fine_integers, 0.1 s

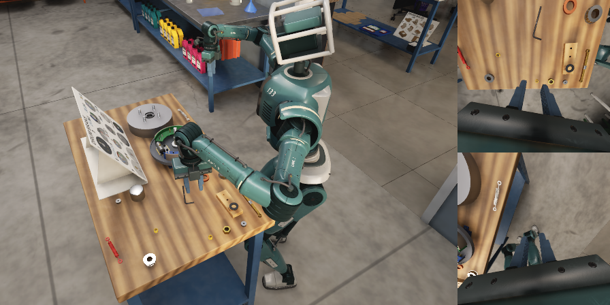R 385 -358 204, -1 1 -100, -33 -95 -1, 22. L 361 388 197, 0 0 -100, -94 -33 0, 30. Base. Camera 212 1054 947, 5 -74 -67, -100 -7 1
38488,-35845,20378,-30891,5184,171,2238,36086,38837,19690,25624,-18165,-58,2974,0,0,0

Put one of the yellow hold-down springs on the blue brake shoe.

38456,-35824,20404,-30900,5187,162,2238,36071,38837,19696,25621,-18160,-38,2974,-1596,2260,446
